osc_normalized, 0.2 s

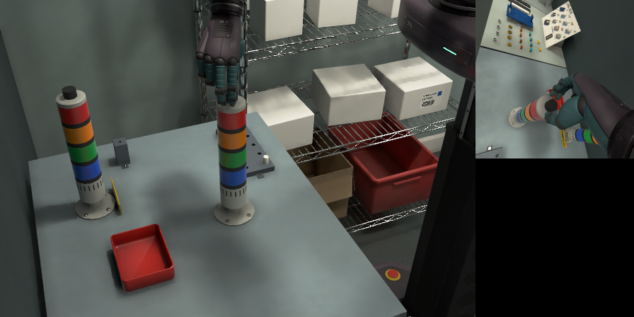R 498 -79 303, 0 0 -100, 53 85 0, 34, tips 15 22 124, 23 72 126, 7 71 126, -10 40 66, -22 39 59. Base. Camera 803 772 833, -28 -75 -60, -93 36 -2

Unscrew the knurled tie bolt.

[0.004, -0.002, 0.001, -0.003, 0.007, -0.637, 0.28, 0.000, 0.000, 0.000, 0.000, 0.000, 0.000, 0.000, 0.000, 0.000, 0.000, 0.000, 0.000, 0.000, 0.000, 0.000, 0.000, 0.000, 0.000]
